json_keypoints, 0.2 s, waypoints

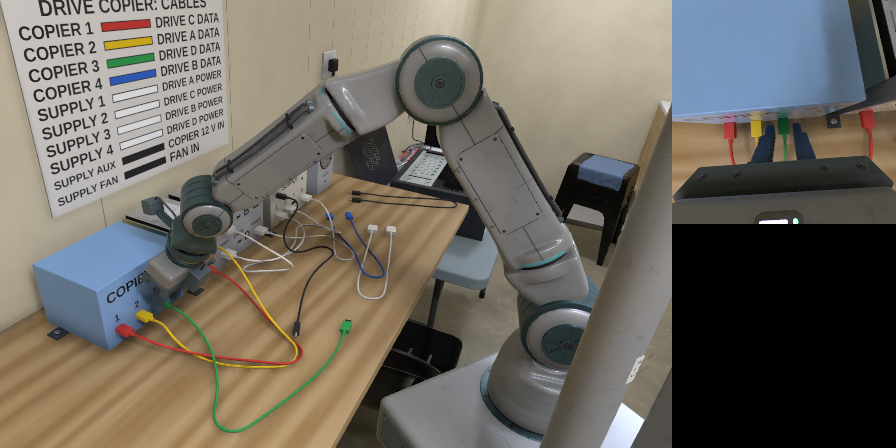R 449 474 43, 37 26 -89, 58 -82 0, 25. Base. Camera -248 565 548, 76 -45 -47, -48 -88 6
{"arm": {"points": [404.8, 442.3, 150.1, 436.4, 492.2, 43.2, 462.3, 455.7, 43.2]}, "base": [0.0, 0.0, 0.000]}

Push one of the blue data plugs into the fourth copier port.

{"arm": {"points": [386.7, 429.7, 174.9, 420.0, 478.4, 68.0, 444.6, 441.0, 68.1]}}
